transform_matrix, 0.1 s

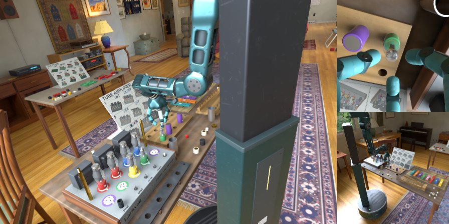R 359 102 125, -1 0 -100, -26 97 0, 38, tips 0 -27 152, 24 14 152, -24 14 153. Base. Camera -458 447 627, 80 -39 -45, -49 -86 -12
matrix: -0.966 -0.258 -0.013 0.359 -0.258 0.966 0.000 0.102 0.013 0.003 -1.000 0.125; gripper: 0.038; thumb: 0.000 -0.027 0.152; index: 0.024 0.014 0.152; middle: -0.024 0.014 0.153
base: 0.000 0.000 0.000

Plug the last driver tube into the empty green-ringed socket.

matrix: -0.970 -0.242 -0.008 0.361 -0.242 0.970 -0.002 0.101 0.008 0.000 -1.000 0.113; thumb: 0.000 -0.027 0.153; index: 0.024 0.013 0.151; middle: -0.023 0.014 0.153
